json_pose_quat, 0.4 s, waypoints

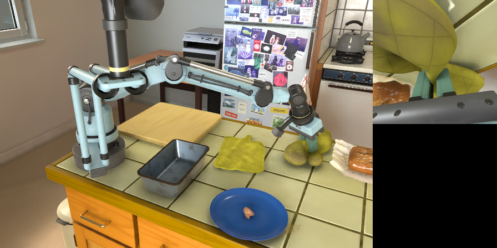R 621 -238 25, 46 4 -89, -9 100 0, 12. Camera -87 -888 517, 36 83 -43, 92 -40 -1
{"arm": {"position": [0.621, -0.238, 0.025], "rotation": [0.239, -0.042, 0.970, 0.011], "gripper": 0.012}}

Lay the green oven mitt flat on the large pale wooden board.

{"arm": {"position": [0.586, -0.213, 0.127], "rotation": [0.239, -0.040, 0.970, 0.011], "gripper": 0.007}}
